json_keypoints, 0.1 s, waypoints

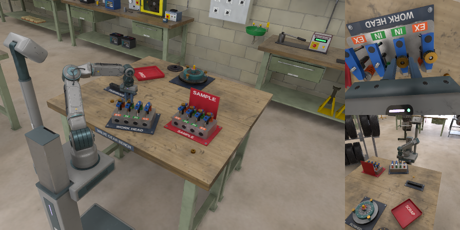R 543 72 1132, -1 0 -100, -30 96 0, 29. Base. Camera -642 -957 2050, 73 41 -55, 53 -85 6
{"arm": {"points": [543.8, 71.9, 1251.6, 550.0, 48.5, 1131.6, 535.6, 94.9, 1131.6]}, "base": [0.0, 0.0, 0.000]}

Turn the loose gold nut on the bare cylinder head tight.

{"arm": {"points": [543.8, 72.2, 1253.6, 566.6, 53.7, 1133.5, 519.0, 89.7, 1133.7]}}
